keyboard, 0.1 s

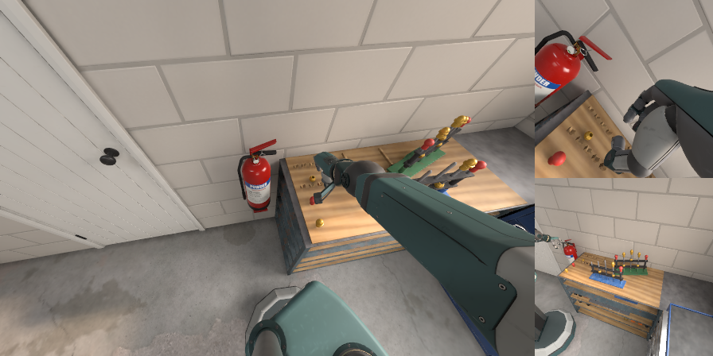R 178 470 346, 17 97 20, -26 -15 95, 14, tips 18 27 107, 17 67 108, 7 43 74. Base. Head 53 54. Camera 763, 0 81 58, 100 0 0

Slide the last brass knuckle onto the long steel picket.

B 0 0 1.0
